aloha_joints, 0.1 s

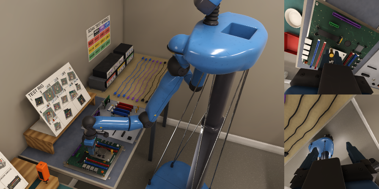R joints 35 0 114 0 -113 -18, 360 -411 95, 0 0 -100, -29 -96 0, 94. L joints 48 18 85 0 -103 -21, 393 559 67, 0 0 -100, 45 -90 1, 18. Torso joints 831. Base. Camera -344 1247 1178, 42 -70 -58, -83 -55 5
[0.834, 0.312, 1.482, 0.006, -1.796, -0.371, 0.19, 0.613, -0.006, 1.985, 0.005, -1.979, -0.314, 1.00, 0.831, 0.000, 0.000, 0.000]

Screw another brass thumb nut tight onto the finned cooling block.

[0.834, 0.312, 1.483, 0.005, -1.795, 0.133, 0.19, 0.613, -0.006, 1.985, 0.005, -1.979, -0.314, 1.00, 0.831, 0.000, 0.000, 0.000]
